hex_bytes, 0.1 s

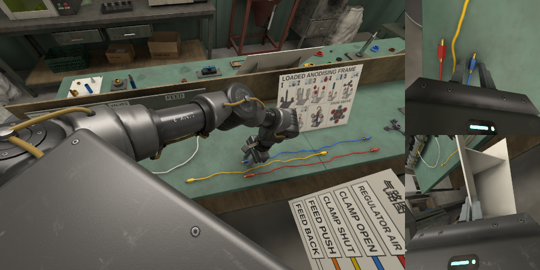R 466 418 -40, -48 79 38, 86 50 7, 3. L 208 718 362, -22 97 -4, -20 0 98, 31. Base. Head 33 55. Camera 738, 0 82 57, 100 0 0

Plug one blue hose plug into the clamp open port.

800800800800800800FFF800800800800800800B79800800800800800
